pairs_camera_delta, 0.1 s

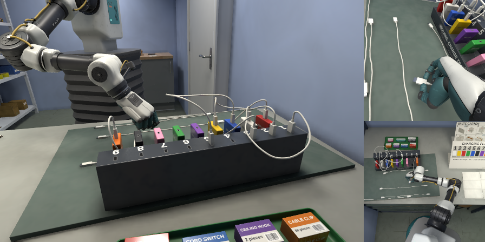R -124 22 720, -2 74 68, 92 28 -28, 4, tips 17 33 107, 19 59 109, 7 45 63, -10 43 56, -22 42 51. Base. Camera 347, -2 -92 -39

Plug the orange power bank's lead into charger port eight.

position x=-19 y=-10 z=-13 rotation rx=-7.5 ry=+4.2 rz=+8.5 grip=-4 thumb thumb_x=+3 thumb_y=+25 thumb_z=-16 index index_x=+5 index_y=-23 index_z=-17 middle middle_x=+0 middle_y=+0 middle_z=+0 ring ring_x=+0 ring_y=-1 ring_z=-1 little little_x=+0 little_y=+0 little_z=+0 | base forward=+0 left=+0 turn_left=+0.0
